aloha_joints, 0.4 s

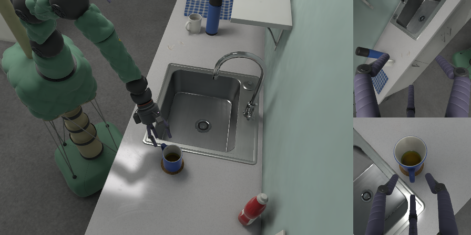R joints 61 1 39 106 -123 30 -63, 209 -646 273, -2 -58 -82, -88 -38 29, 66. L joints -4 -4 26 117 51 29 58, 455 34 490, 31 -67 -68, -95 -26 -18, 102. Torso joints 377. Camera -70 -1102 1162, 36 46 -81, 79 -61 1
[-0.062, -0.070, 0.459, 2.044, 0.887, 0.504, 1.012, 1.00, 1.067, 0.010, 0.685, 1.854, -2.155, 0.516, -1.108, 0.65, 0.377]

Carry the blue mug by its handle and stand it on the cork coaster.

[-0.063, -0.069, 0.459, 2.043, 0.887, 0.502, 1.013, 1.00, 0.974, -0.151, 0.501, 2.081, -1.851, 0.519, -1.373, 1.00, 0.377]
